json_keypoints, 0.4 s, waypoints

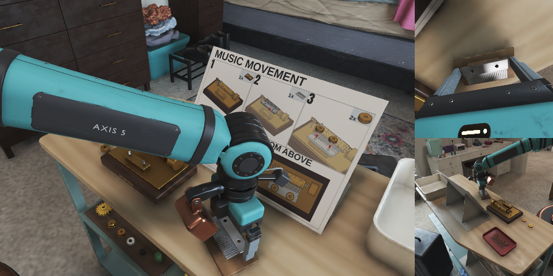R 711 -420 792, 0 0 -100, -24 -97 0, 110. Camera 443 -643 1304, 52 59 -62, 75 -66 1
{"arm": {"points": [711.2, -419.7, 911.8, 726.7, -356.5, 791.8, 695.4, -482.7, 791.7]}}

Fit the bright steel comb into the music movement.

{"arm": {"points": [711.1, -420.1, 910.4, 721.8, -376.4, 790.4, 700.1, -463.7, 790.4]}}
